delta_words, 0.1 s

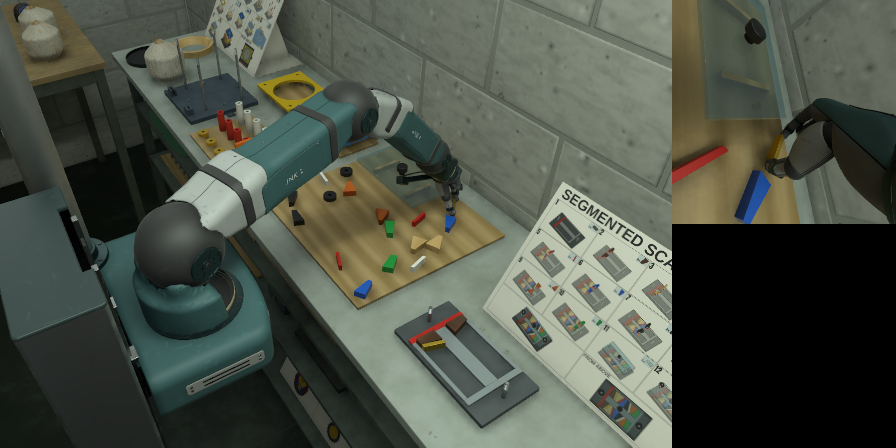R 270 910 1129, 28 96 -10, 33 0 94, 24, tips 15 20 124, 16 73 125, 6 44 67. Base. Camera 939, -1 65 76, 100 2 0

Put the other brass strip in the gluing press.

R left 2 up 30 near 4 close 15t501507499i501493499m500500498 B500500500
